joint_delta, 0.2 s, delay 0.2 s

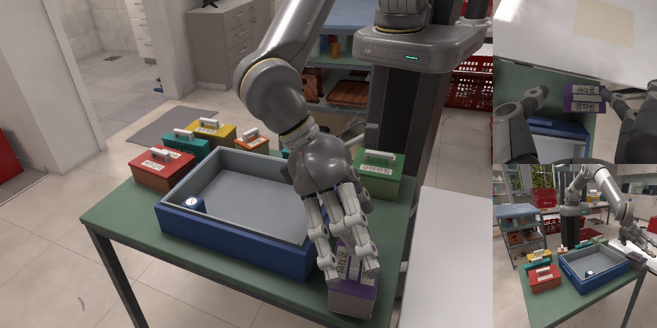R joints -9 58 0 68 17 79 -60, 692 263 872, -18 55 -82, 90 44 9, 96, tips 0 -61 176, 30 124 157, 0 58 178, -30 124 157. Torso joints 740. Camera 1091 445 1287, -55 -62 -56, -71 70 -9

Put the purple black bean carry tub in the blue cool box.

R500511500479497507504501t500500500i500501499m500501500r500501499
